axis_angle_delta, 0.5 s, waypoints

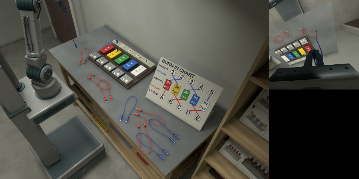R 436 322 408, 21 -6 -98, 30 95 1, 11. Base. Camera -138 -1042 1164, 44 49 -75, 74 -67 -1

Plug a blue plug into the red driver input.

position: -4.0 2.0 3.9; rotation: 0.27 0.96 -0.07 4.5; gripper: 0.0
base: 0.0 0.0 0.0
